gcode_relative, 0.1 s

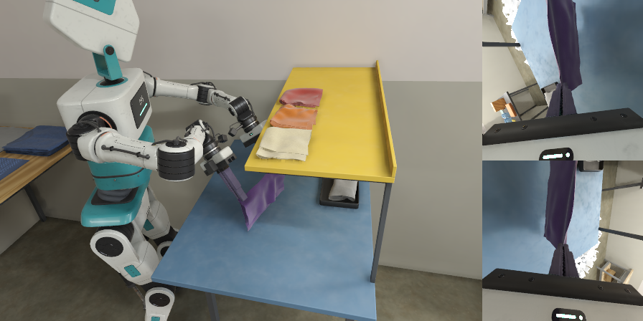R 458 -198 152, 48 -37 -79, 62 -50 61, 2. L 593 -26 152, 47 -37 -80, -63 49 -60, 3. Base. Camera 497 -1097 841, -3 85 -52, 100 -2 -9

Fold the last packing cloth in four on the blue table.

T1 G91 G1 X0.5 Y-0.1 Z-0.4 A-0.1 B0.1 C-0.2 S0.0
T2 G91 G1 X0.6 Y-0.7 Z-0.1 A0.1 B-0.1 C-0.2 S0.0
